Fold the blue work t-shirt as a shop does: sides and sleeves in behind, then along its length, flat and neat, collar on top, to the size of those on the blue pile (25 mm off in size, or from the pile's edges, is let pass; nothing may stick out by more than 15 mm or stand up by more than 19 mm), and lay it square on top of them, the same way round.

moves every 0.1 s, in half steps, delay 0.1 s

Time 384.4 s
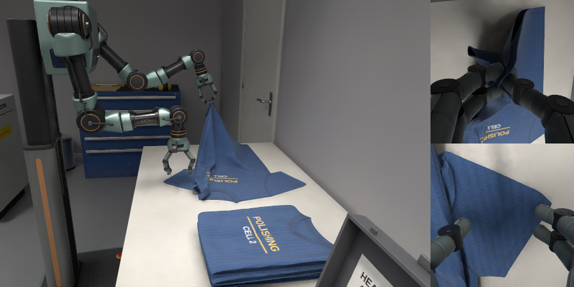C518 R464628549500600500400500504066t500458646i512541647m488541646e386568528 L494573652529596505596471497000t500508646i512494646m488495647e405547633

R497516500
R497514500
R497512500
R497512500
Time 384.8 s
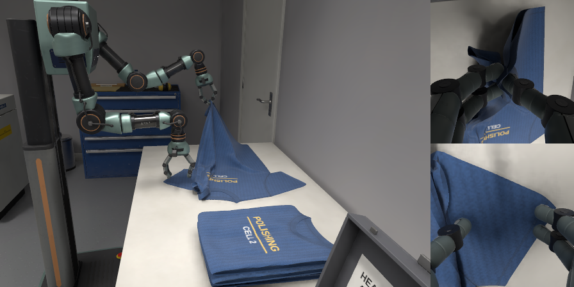C518 R464632549500600500400500505066t500458646i512541647m488541646e386568528 L494573652529596505596471497000t500508646i512494646m488495647e405547633

R499512499
R500510500
R499508501
R497508500
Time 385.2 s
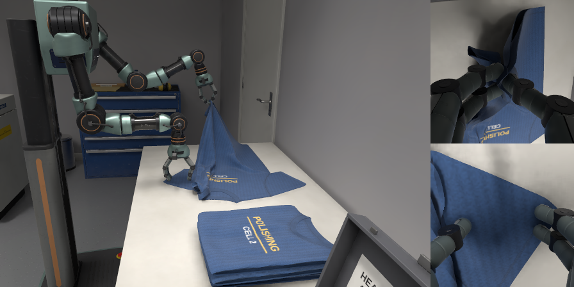C518 R464635549500600500400500505066t500458646i512541647m488541646e387568527 L494573652529596505596471497000t500508646i512494646m488495647e405547633

R497508500
R499506499
R499506499
R497506500
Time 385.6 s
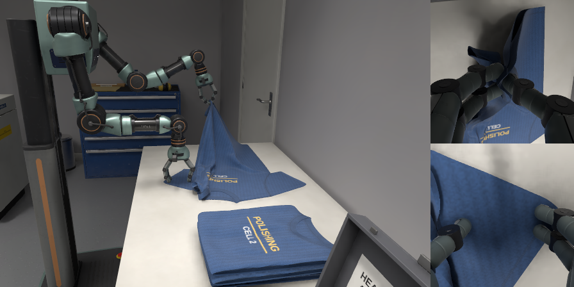C518 R464637549500600500400500505066t500458646i512541647m488541646e387568527 L494573652529596505596471497000t500508646i512494646m488495647e405547633

Ri500499500
hold
Rm500500501
hold
Rt500505500i500495501m500495501
